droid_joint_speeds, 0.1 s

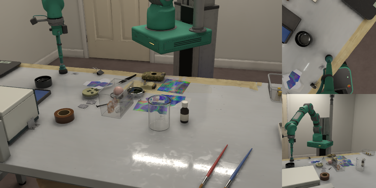R joints -5 26 26 81 -14 54 -9, 630 49 21, 0 0 -100, 0 -100 0, 40. Torso joints 497. Camera 962 1408 539, -43 -79 -44, -87 49 -3

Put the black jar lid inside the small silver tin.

[0.00, 0.04, 0.03, -0.01, 0.02, -0.08, 0.03, 0.00, 0.000]
